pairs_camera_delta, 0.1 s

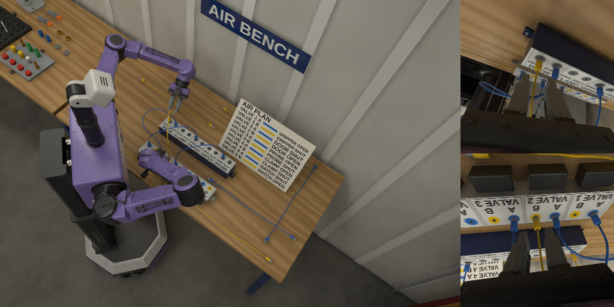R -310 22 1719, 13 -2 99, -90 -42 11, 26. L -284 -224 1818, -37 86 36, 92 39 1, 26. Base. Camera 1657, 11 -47 -87

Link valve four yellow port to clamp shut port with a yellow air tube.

R: position x=-3 y=-1 z=-17 rotation rx=-2.2 ry=-1.9 rz=+0.8 grip=+2 | L: position x=+9 y=-17 z=-14 rotation rx=-2.2 ry=-12.0 rz=-2.4 grip=+2 | base forward=+0 left=+0 turn_left=+0.0
